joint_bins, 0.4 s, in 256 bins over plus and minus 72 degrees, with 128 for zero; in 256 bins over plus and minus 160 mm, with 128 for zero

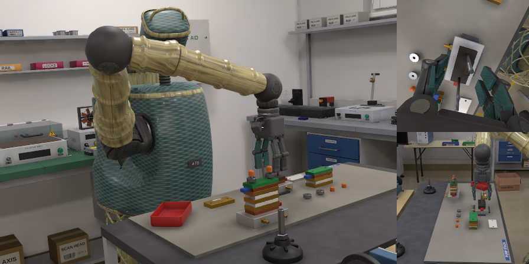R joints 128 27 68 121 -61 -72 -3, 544 25 95, -1 1 -100, -100 7 1, 64. Torso joints 407. Camera 1482 -972 410, -78 61 -15, 62 78 -6

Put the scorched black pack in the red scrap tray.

125 127 125 130 124 132 130 146 128
